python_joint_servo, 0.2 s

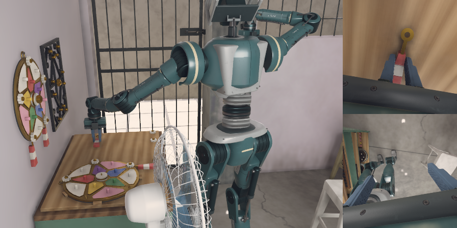R joints -2 113 32 128 -54 97 -132, 285 -304 455, 0 0 -100, 0 -100 0, 110. L joints 35 45 -27 49 -127 78 -31, 478 520 32, 1 -1 -100, -31 -95 0, 20. Torso joints 491. Base. Camera -1118 867 753, 84 -42 -34, -45 -89 -1
right.servo_j([-0.044, 1.964, 0.566, 2.235, -0.942, 1.695, -2.312])
right.gripper.move(0.110)
left.servo_j([0.612, 0.780, -0.473, 0.854, -2.224, 1.369, -0.542])
left.gripper.move(0.020)
torso.move(0.491)
base.move(0.000, 0.000, 0.000)

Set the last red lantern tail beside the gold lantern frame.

left.gripper.move(0.000)
